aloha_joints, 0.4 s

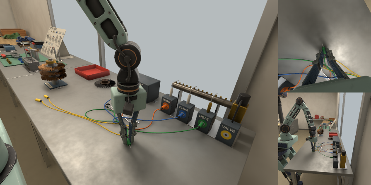R joints -40 34 -50 132 48 34 70, 379 -25 23, 0 -1 -100, -89 45 -1, 10. Torso joints 368. Base. Camera 115 -306 390, 66 60 -45, 69 -72 5
[-0.698, 0.588, -0.868, 2.311, 0.841, 0.589, 1.215, 0.08, 0.368, 0.000, 0.000, 0.000]

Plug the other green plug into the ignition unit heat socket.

[-0.779, 0.536, -0.945, 2.293, 0.738, 0.645, 1.270, 0.00, 0.368, 0.000, 0.000, 0.000]
